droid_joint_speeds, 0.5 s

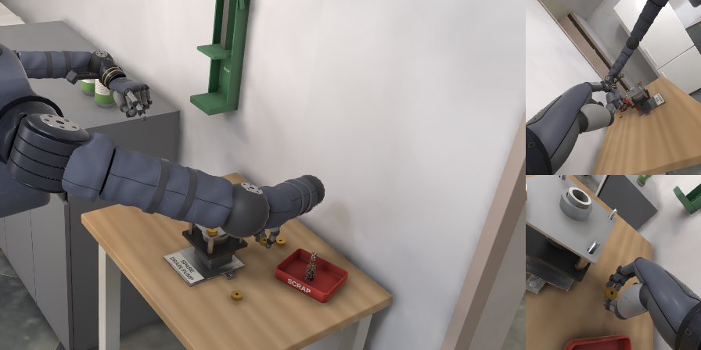R joints 69 33 -89 55 119 -57 -77, 615 -182 43, 1 0 -100, 12 99 0, 17, tips 15 32 124, 23 63 125, 6 64 125, -10 40 60, -21 40 54. L joints 40 57 -44 83 142 -72 -88, 501 222 200, 3 -64 -77, -3 77 -64, 0, tips 32 -78 95, 29 -109 121, 6 -40 64, -10 -38 59, -22 -37 55. Torso joints 792. Camera -302 -1082 958, 61 62 -50, 76 -64 12

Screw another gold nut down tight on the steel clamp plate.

[0.04, 0.00, 0.02, -0.01, 0.00, -0.10, -0.05, 0.97, 0.000, 0.000, 0.000, 0.000, 0.000, 0.000, 0.000, 0.000, 0.000, -0.001, 0.003, -0.005, -0.001, 0.000, -0.005, 0.00, 0.00, 0.00, 0.00, 0.00, 0.00, 0.00, 1.00, 0.000, 0.000, 0.000, 0.000, 0.000, 0.000, 0.000, 0.000, 0.000, 0.000, 0.000, 0.000, 0.000, 0.000, 0.000, 0.001]
